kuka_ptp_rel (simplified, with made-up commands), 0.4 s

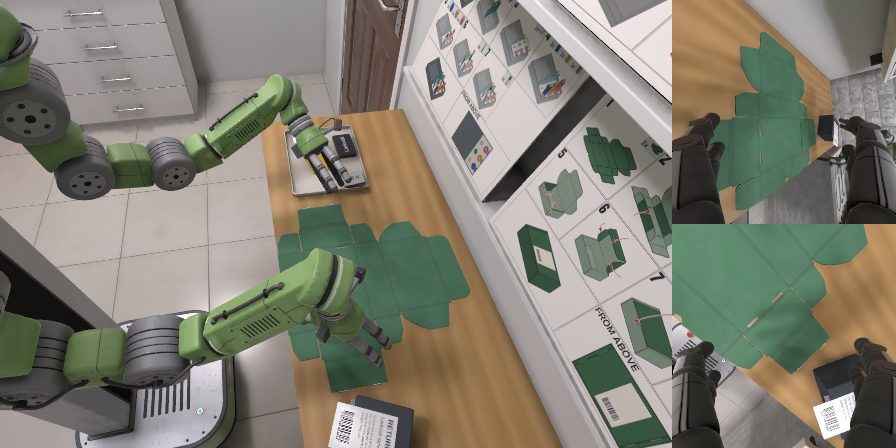R joints -1 1 61 62 67 -154 109, 566 -183 117, 17 3 -98, 73 -67 11, 126, tips 18 -83 141, 18 84 141, -18 84 141, -18 -84 141. L joints 20 5 50 58 95 -116 132, 624 172 147, 41 -73 -54, -7 -62 78, 126, tips 18 79 144, 18 -79 144, -18 -79 144, -18 79 144. Torso joints 607. Base. Camera 468 -447 862, 15 57 -81, 98 -20 4

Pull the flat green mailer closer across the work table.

R: PTP_REL {A1 3.32, A2 6.30, A3 3.45, A4 -18.51, A5 -4.09, A6 6.04, A7 -34.75}
R: SET_thumb({thumb_x 0.0, thumb_y 6.7, thumb_z 3.2})
R: SET_index({index_x 0.0, index_y -10.0, index_z 3.9})
R: SET_middle({middle_x 0.0, middle_y -10.0, middle_z 3.9})
R: SET_ring({ring_x 0.0, ring_y 10.0, ring_z 3.9})
L: PTP_REL {A1 3.06, A2 14.58, A3 -17.81, A4 -13.30, A5 11.77, A6 3.50, A7 -12.76}
L: GRIP(114.4)
L: SET_thumb({thumb_x 0.0, thumb_y -7.6, thumb_z 0.7})
L: SET_index({index_x 0.0, index_y 13.7, index_z 0.3})
L: SET_middle({middle_x 0.0, middle_y 13.7, middle_z 0.3})
L: SET_ring({ring_x 0.0, ring_y -13.7, ring_z 0.3})
SET_torso({t1 -1.1})
